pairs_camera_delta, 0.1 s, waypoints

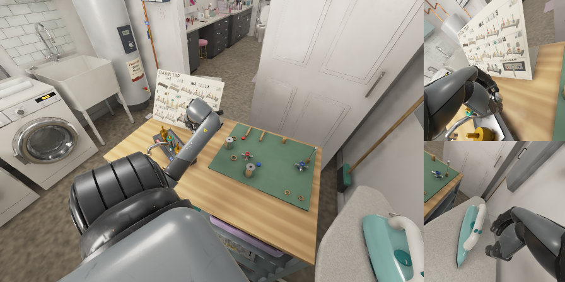R 525 302 316, 0 71 71, 69 -51 51, 34, tips 17 21 123, 26 72 125, 6 72 125, -15 72 121. L -76 -48 794, -1 69 72, 41 66 -63, 23, tips 17 -27 123, 25 -66 124, 6 -67 125, -14 -43 57. Base. Head 54 45. Camera 1546, 0 -71 -71

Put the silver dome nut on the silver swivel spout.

R: position x=+0 y=+0 z=+0 rotation rx=-0.2 ry=-0.3 rz=+0.3 grip=+1 thumb thumb_x=+0 thumb_y=+1 thumb_z=+0 index index_x=+0 index_y=+0 index_z=+0 middle middle_x=+0 middle_y=+0 middle_z=+0 ring ring_x=+0 ring_y=+0 ring_z=+0 | L: position x=-82 y=-1 z=-15 rotation rx=+0.5 ry=-8.5 rz=-7.8 grip=-14 thumb thumb_x=+1 thumb_y=-9 thumb_z=-2 index index_x=+0 index_y=+4 index_z=-1 middle middle_x=+0 middle_y=+4 middle_z=-2 ring ring_x=+0 ring_y=+1 ring_z=+0 | base forward=+0 left=+0 turn_left=+0.0 | head pan=+0.1 tilt=+0.0
